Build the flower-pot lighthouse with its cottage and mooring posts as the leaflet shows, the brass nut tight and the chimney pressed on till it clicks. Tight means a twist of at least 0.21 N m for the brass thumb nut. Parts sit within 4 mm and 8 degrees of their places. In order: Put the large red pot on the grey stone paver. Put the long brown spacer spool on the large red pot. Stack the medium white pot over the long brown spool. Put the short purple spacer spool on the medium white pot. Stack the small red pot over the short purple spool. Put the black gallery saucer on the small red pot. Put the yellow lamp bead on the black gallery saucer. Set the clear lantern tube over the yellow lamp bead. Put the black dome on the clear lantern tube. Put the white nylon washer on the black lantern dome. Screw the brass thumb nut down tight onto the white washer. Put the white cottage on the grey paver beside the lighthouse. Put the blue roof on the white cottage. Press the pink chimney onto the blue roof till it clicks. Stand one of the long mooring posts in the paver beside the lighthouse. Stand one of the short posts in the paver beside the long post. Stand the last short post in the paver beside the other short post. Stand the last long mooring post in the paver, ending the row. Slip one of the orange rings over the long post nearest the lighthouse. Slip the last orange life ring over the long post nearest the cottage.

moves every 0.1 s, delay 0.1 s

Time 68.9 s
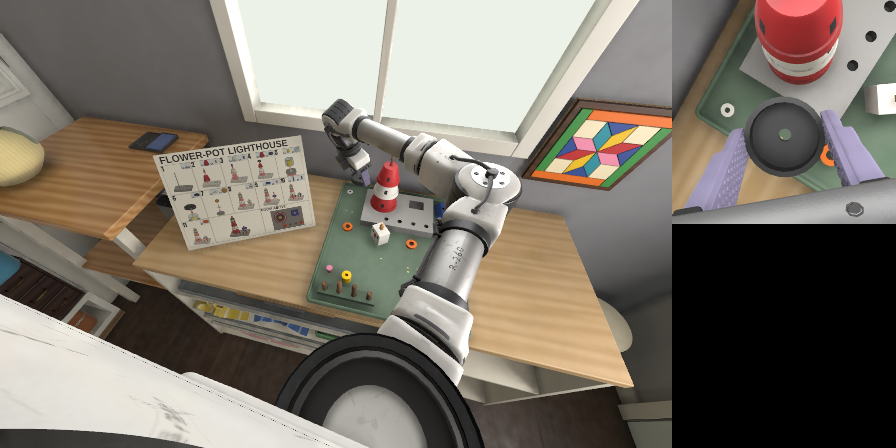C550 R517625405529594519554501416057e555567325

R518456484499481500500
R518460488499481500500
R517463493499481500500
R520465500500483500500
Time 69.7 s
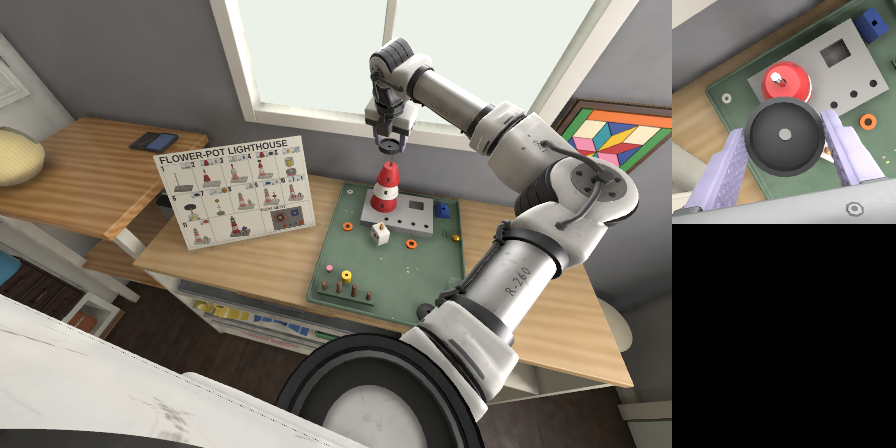C550 R534595402517594530587500451057e571552308

hold
hold
hold
R504502509
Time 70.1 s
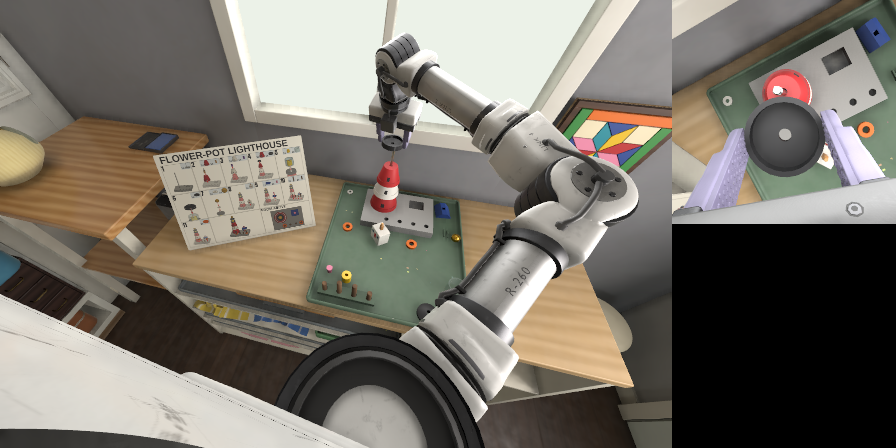C550 R535594403516594530588500453057e571552308

R508504516
R509505518
R509505516
R505506510
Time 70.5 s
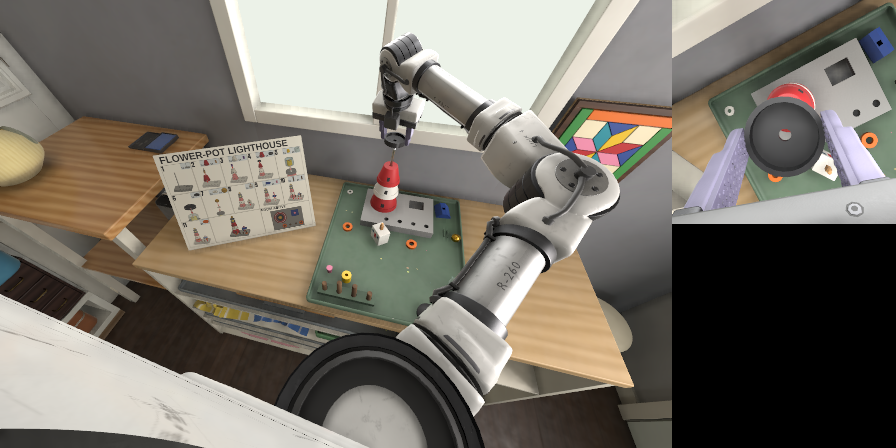C550 R538596409516594530588500453057e569553311

R502507504
R501508501
R501509500
R500514500
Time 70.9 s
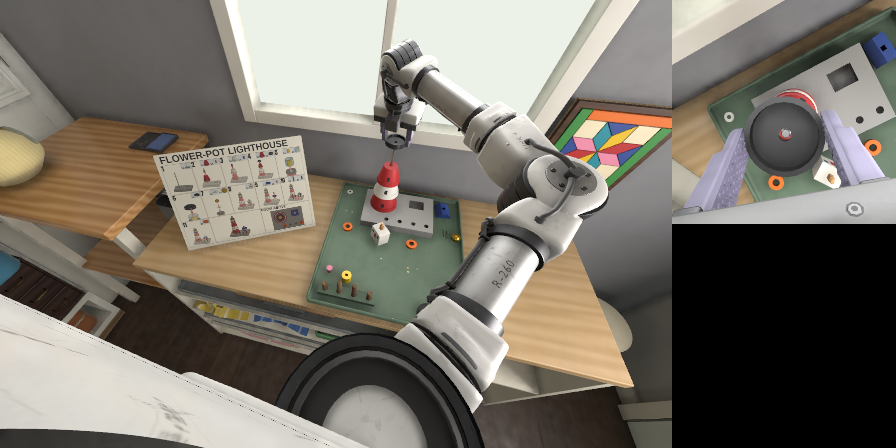C550 R539599411516594530588500453057e568555312

R500519500
R500522500
R500522500
R501525500
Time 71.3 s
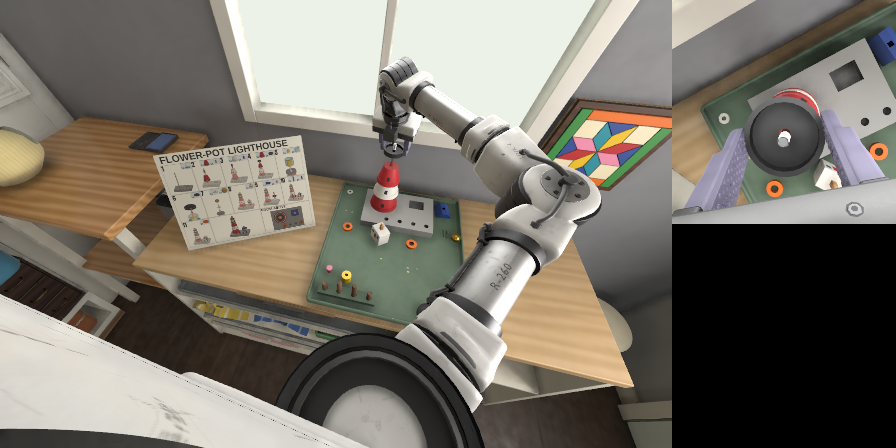C550 R539607411516594530588500453057e569558312

R501527500
R500521500
R500513500
R500506500
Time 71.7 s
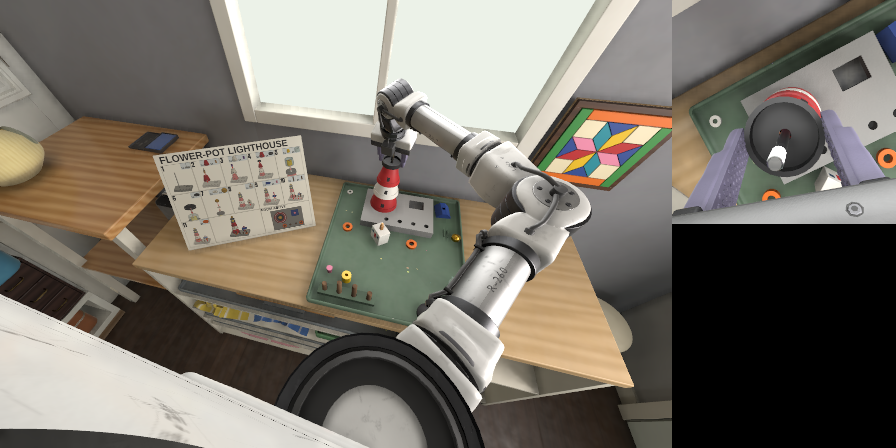C550 R539617411516594530588500453057e569563312

hold
hold
R500500500500499500511
hold
